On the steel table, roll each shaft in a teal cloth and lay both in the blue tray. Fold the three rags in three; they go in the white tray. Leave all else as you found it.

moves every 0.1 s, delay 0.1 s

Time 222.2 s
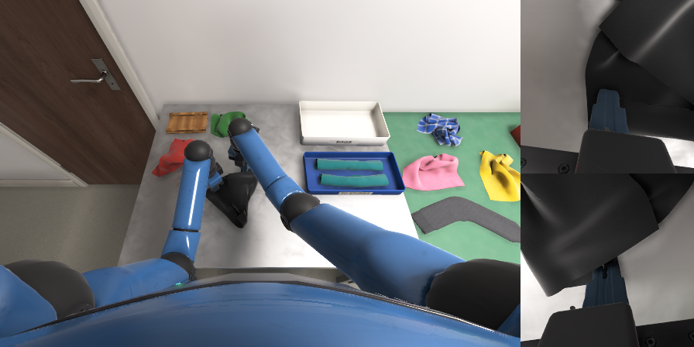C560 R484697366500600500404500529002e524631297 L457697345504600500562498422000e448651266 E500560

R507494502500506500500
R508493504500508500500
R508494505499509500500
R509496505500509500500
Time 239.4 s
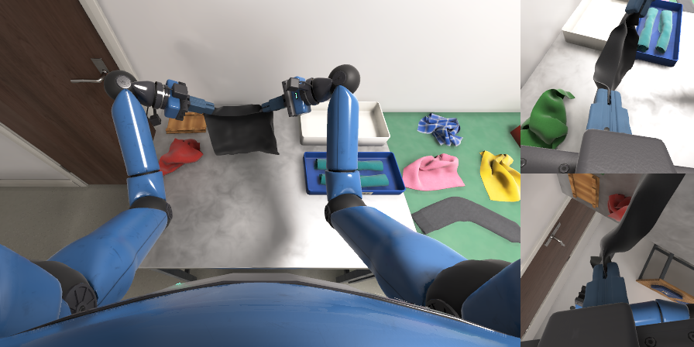C560 R502629379419556519523558422002e552636299 L463629378581554523519513403002e433636297 E500560

hold
R503503497 L497502497504504502500
R506506494 L494505493509506504500
R506507491 L494508490510506505500
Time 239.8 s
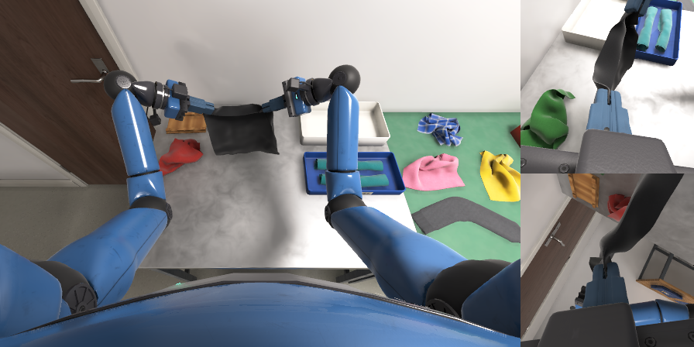C560 R502629378420556519523558422002e552637298 L463629377581554523517516403002e433636296 E500560

R505509489 L496509488509506505500
R504512488499500499500 L498511487506505504500
R503513487 L499513487504503504500
R502515486500500498500 L499516485503502503500
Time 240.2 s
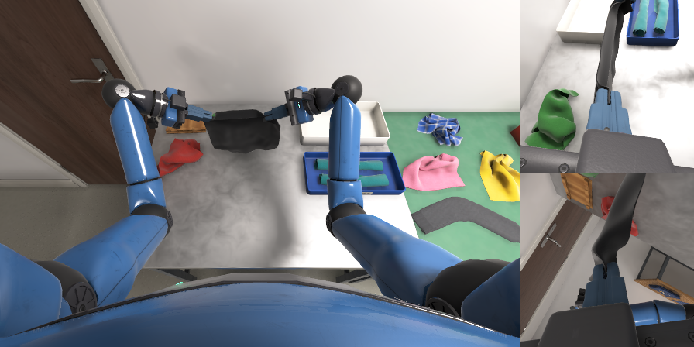C560 R504633375419556518523558422002e553640294 L461633373580556523508528404002e433639292 E500560

R502517484 L499517484503502503500
R502517483500501497500 L499517483502502503500
R502517483500501497500 L499517482502501503500
R502517483500501497500 L499517482502501503500
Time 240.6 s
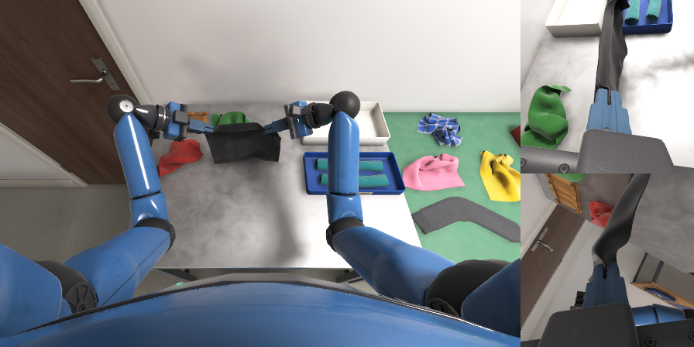C561 R504640368420558518524557422002e553644286 L461640367578558523503533406002e435644284 E500560

R502518482500501497500 L498518482502501503500
R502518482501501497500 L498519481502500504500
R503519481501501497500 L499519481502500504500
R503519480501501497500 L499518481502500504500
